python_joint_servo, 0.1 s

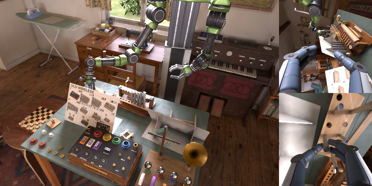R joints 56 25 73 33 -82 115, 417 -661 160, -4 -1 -100, -99 -15 4, 13, tips 0 -16 145, 12 14 147, -12 15 147. L joints -15 -15 138 35 -108 -50, 317 -42 357, 12 -96 -27, -9 26 -96, 44, tips 0 31 145, 12 -31 147, -12 -30 147. Torso joints 729. Base. Camera 1523 -110 1133, -76 -11 -64, -17 99 3
right.servo_j([0.983, 0.436, 1.272, 0.574, -1.428, 2.010])
right.gripper.move(0.013)
right.move_thumb(0.000, -0.016, 0.145)
right.move_index(0.012, 0.014, 0.147)
right.move_middle(-0.012, 0.015, 0.147)
left.servo_j([-0.270, -0.254, 2.407, 0.606, -1.887, -0.868])
left.gripper.move(0.044)
left.move_thumb(0.000, 0.031, 0.145)
left.move_index(0.012, -0.031, 0.147)
left.move_middle(-0.012, -0.030, 0.147)
torso.move(0.729)
base.move(0.000, 0.000, 0.000)

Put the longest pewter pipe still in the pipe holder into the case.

right.gripper.move(0.004)
right.move_thumb(0.000, -0.011, 0.145)
right.move_index(0.012, 0.008, 0.147)
right.move_middle(-0.012, 0.010, 0.147)
left.move_index(0.012, -0.030, 0.146)
